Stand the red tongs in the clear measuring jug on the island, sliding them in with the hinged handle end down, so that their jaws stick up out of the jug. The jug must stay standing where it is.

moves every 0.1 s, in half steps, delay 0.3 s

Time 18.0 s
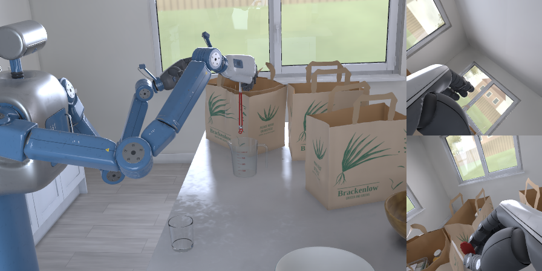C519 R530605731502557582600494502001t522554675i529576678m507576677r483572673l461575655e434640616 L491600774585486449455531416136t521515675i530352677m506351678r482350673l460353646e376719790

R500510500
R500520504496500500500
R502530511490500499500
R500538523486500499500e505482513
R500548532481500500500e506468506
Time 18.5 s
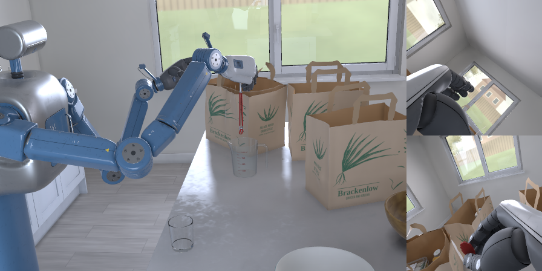C519 R530607731502558582600494502001t522554675i529576678m507576677r483572673l461575655e434641616 L491600774585486449455531416136t521515675i530352677m506351678r482350673l460353646e376719789

R500554535480500498500e506470510
R500562535480500498500e505476516
R497570534481500500500e505476516
R498572532484502500500e504474511
R498572524486502499500e502482508
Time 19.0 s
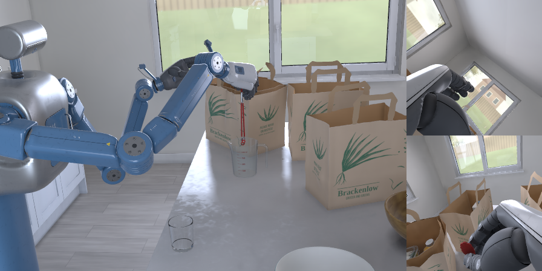C519 R531619737502568573600494503001t522554675i529576678m507576677r483572673l461575655e435636618 L491600774585486449455531416136t521515675i530352677m506351678r482350673l460353646e376719789

R497566515490500499500t500525490i500485493m500486492e501498509
R498558508493500500500
R498548504
R496538500
R495526499
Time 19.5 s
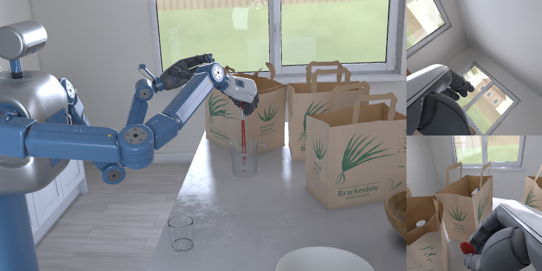C519 R531639745502578563600495504001t522554675i529576677m507576677r483572673l461575655e436632619 L491600774585486449455531416136t521515675i530352677m506351678r482350673l460353646e376719789

R496512498
hold
hold
hold
R496496498
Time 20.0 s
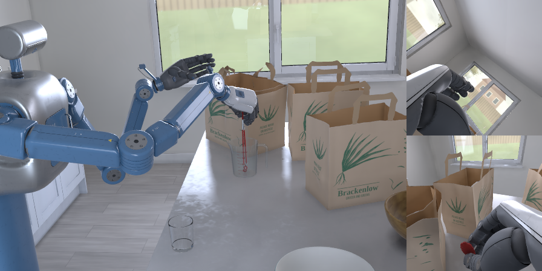C519 R531649746502579562600495504001t522554675i531576677m506576677r483572673l461575655e435637620 L491600774585486449455531416136t521515675i530352677m506351678r482350673l460353646e376719789

hold
R496496498
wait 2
R495496496499500498500
R491496493497498499500i498486494m501485491
R488496491
R489498490
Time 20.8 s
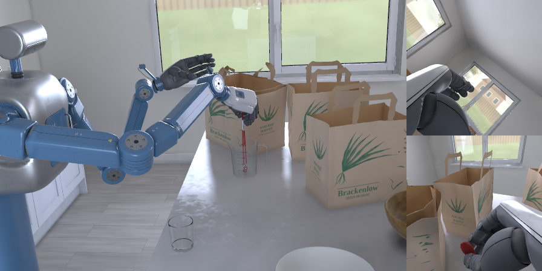C519 R531649746502579562600495504001t522554675i531576677m506576677r483572673l461575655e435637620 L491600774585486449455531416136t521515675i530352677m506351678r482350673l460353646e376719789

R489500490
R489500490
R489500493
R492500495
R495502496
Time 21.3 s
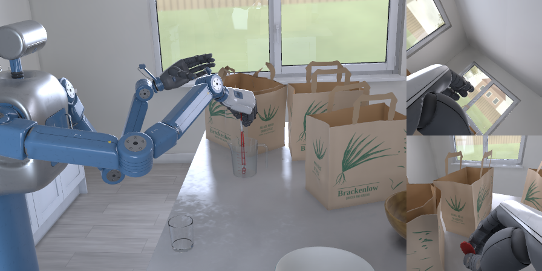C519 R529650744502579561600494504001t522554675i530576677m507576676r483572673l461575655e435638617 L491600774585486449455531416136t521515675i530352677m506351678r482350673l460353646e376719789

R498502497
R498502497t499524491
R496502498
R496502498
R496502498
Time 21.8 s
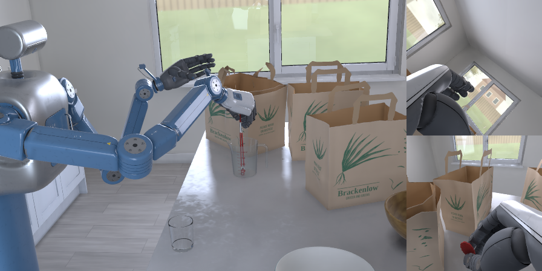C519 R528651743502579561600494504001t522554675i530576677m507576676r483572673l461575655e434639616 L491600774585486449455531416136t521515675i530352677m506351678r482350673l460353646e376719789

R496502498
R497502499
R496496498
hold
hold
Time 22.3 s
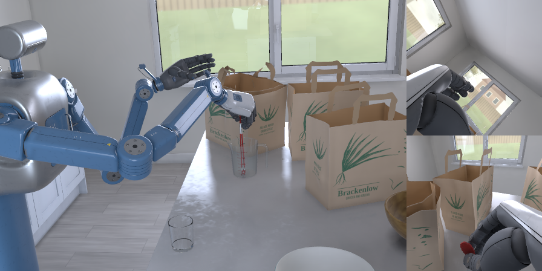C519 R528652743502579561600494505001t522554676i530576677m507575676r483572673l461575655e434640616 L491600774585486449455531416136t521515675i530352677m506351678r482350673l460353646e376719789

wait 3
Rt499517494i499490496m500489494
Rt500505498i500497499m500497498
Rt500499500i500501500m500501500
Rr500501500l500501500
Ri500501500m500501500r500502500l500502500
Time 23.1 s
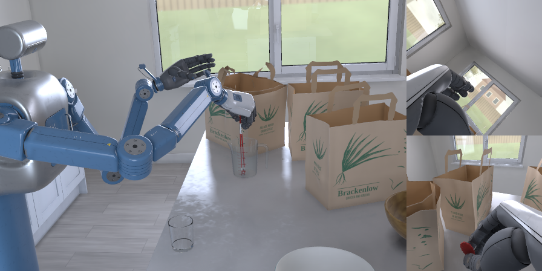C519 R528652743502579561600495505001t522553676i530577677m507575676r483572673l461575655e434640616 L491600774585486449455531416136t521515675i530352677m506351678r482350673l460353646e376719789

Rt500500499
R499498498t500498499i500502499m500503499r500504500l500504500
Rt499494500i500508500m500509500r500509500l500508500
Rt498490500i500514499m500511499r500514500l500514500
R496496498t498487500i500516499m499514500r500518500l498517500
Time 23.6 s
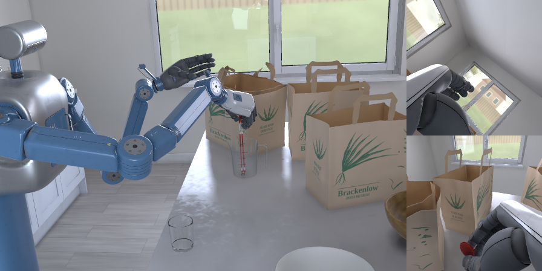C519 R528652743502579561600495505008t523550676i530580678m507578677r483574673l461577655e434640616 L491600774585486449455531416136t521515675i530352677m506351678r482350673l460353646e376719789

Rt498485500i500517499m499517500r500511499l500515500
Rt498485499i499517499m499519500r500512500l501514500
Rt499485499i499515499m500518499r500513500l501513500
Rt499486499i499513499m500512500r500515500l500513500
Rt500490500i500509500m500504501r500513500l500511500
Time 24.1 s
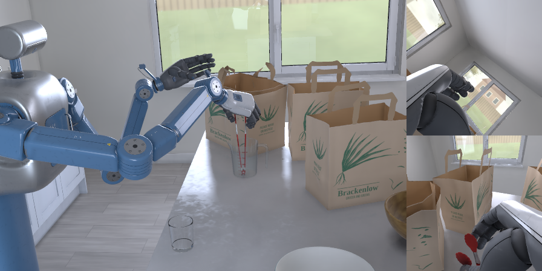C519 R528652743501579561600495505052t521529676i530604677m506601677r483594672l460598655e434640616 L491600774585486449455531416136t521515675i530352677m506351678r482350673l460353646e376719789

Rt501496501i501503502m500502502r500512500l500511500
Rt501500501m500502501r500509500l500508500
Rt501502501i501498501r500505500
hold
Ri500499500
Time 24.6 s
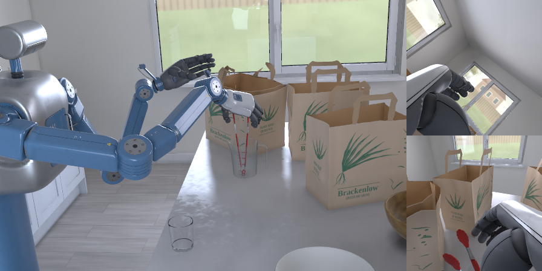C519 R528652743502579561600495505083t521513676i530619677m506616678r482615673l461618655e434640616 L491600774585486449455531416136t521515675i530352677m506351678r482350673l460353646e376719789

Rt500501500
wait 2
R497488490t500498500i500502500m500502500r500502500l500502500
R496478481t500495500i500506500m500506500r500506500l500506500
R496464470t500491500i500509500m500509500r500509500l501504500
R496452461t500489500i500510500m500510500r500510500l501504499
R497438451t500489500i500510500m500510500r500511500l500509496
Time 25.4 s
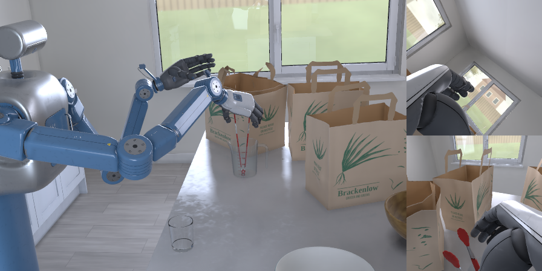C519 R528652743502579561600495505082t521515677i530618678m506618678r482618673l461621655e434640616 L491600774585486449455531416136t521515675i530352677m506351678r482350673l460353646e376719789

R494428443t500492500i500508500m500508500r500508500l499511496
R494426439r500505500l500506498e500466465
R495430440l500501500e499462463
R497436448l501500500
R496448458l500501500
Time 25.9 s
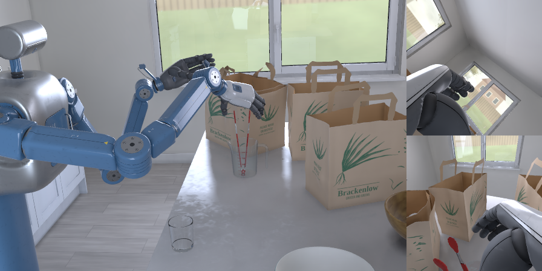C519 R528639732502579561600494504111t521500677i530633678m505633678r482634673l461634652e434635608 L491600774585486449455531416136t521515675i530352677m506351678r482350673l460353646e376719789

R496462470
R497474479
hold
R497494495
hold
